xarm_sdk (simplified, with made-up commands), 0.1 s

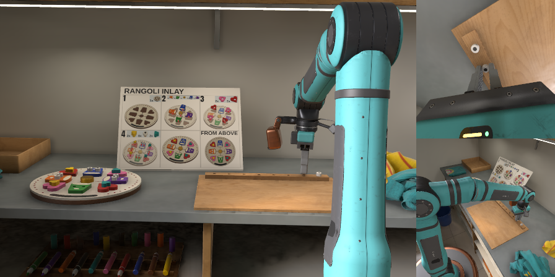R 621 222 43, 0 1 -100, -99 -17 0, 15. Camera -779 -64 404, 90 39 -19, 40 -92 2
arm.set_servo_cartesian([620.7, 221.6, 42.9, 180.0, 0.3, -80.1])
arm.set_gripper_position(118)

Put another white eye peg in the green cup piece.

arm.set_servo_cartesian([617.1, 226.9, 67.9, 179.9, 0.3, -80.1])
arm.set_gripper_position(110)
